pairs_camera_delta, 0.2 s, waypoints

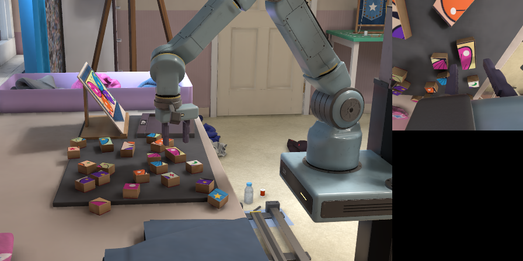R -72 25 1322, -1 95 30, 89 -12 43, 44. Camera 482, 1 -96 -30

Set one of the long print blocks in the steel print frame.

position x=+0 y=+1 z=+1 rotation rx=-0.1 ry=+0.0 rz=+0.1
